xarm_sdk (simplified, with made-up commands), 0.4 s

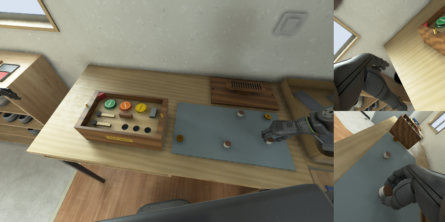R 316 -471 930, 0 0 -100, 40 92 0, 20, tips 13 25 104, 20 57 105, 5 57 105, -8 34 48, -18 34 43. L 499 478 1092, 0 0 -100, -97 26 0, 81, tips 13 10 103, 18 -89 104, 3 -90 105, -11 -90 102, -24 -88 86. Base. Head -9 54. Camera 123 -11 1495, 58 -9 -81, -15 -99 0
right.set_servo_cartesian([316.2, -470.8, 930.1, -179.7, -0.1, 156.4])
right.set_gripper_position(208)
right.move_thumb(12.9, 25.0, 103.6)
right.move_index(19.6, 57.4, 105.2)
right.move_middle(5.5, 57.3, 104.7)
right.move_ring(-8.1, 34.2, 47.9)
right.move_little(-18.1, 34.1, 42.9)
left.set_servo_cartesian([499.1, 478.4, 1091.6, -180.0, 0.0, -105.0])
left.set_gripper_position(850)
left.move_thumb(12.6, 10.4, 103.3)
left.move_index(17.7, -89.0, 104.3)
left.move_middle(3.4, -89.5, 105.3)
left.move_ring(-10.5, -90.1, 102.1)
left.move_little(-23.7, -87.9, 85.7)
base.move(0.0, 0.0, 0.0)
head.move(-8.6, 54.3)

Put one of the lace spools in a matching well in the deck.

right.set_servo_cartesian([340.8, -353.7, 960.3, -179.9, -0.2, 165.1])
right.set_gripper_position(56)
right.move_thumb(12.9, 35.0, 101.6)
right.move_index(18.9, 52.0, 103.8)
right.move_middle(5.3, 51.9, 103.1)
right.move_ring(-8.1, 35.2, 46.9)
right.move_little(-18.1, 35.1, 42.9)
left.set_servo_cartesian([499.8, 478.8, 1091.0, -179.9, -0.1, -105.0])
base.move(-0.1, 0.1, 0.0)
head.move(-8.5, 54.3)
